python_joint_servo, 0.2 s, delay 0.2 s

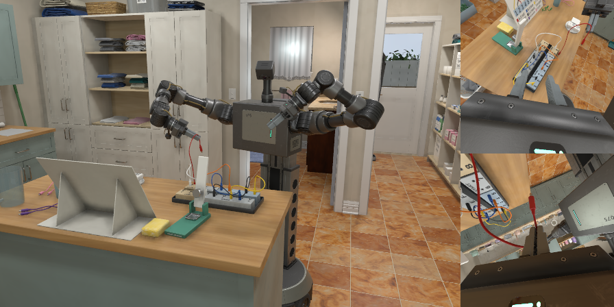R joints 120 36 -130 93 0 72 -89, 483 -129 258, -50 73 -47, -86 -45 23, 3. L joints 118 66 -69 124 -71 25 114, 462 267 355, 45 -59 -67, -80 -61 0, 37. Torso joints 725. Base. Camera 1796 1044 631, -78 -58 -25, -60 80 0
right.servo_j([2.097, 0.633, -2.268, 1.630, 0.006, 1.264, -1.547])
right.gripper.move(0.003)
left.servo_j([2.055, 1.161, -1.204, 2.171, -1.245, 0.430, 1.998])
left.gripper.move(0.037)
torso.move(0.725)
base.move(0.000, 0.000, 0.000)

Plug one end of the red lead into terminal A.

right.servo_j([2.117, 0.640, -2.235, 1.619, -0.003, 1.289, -1.511])
right.gripper.move(0.004)
left.servo_j([2.056, 1.162, -1.203, 2.173, -1.246, 0.428, 2.002])
left.gripper.move(0.054)
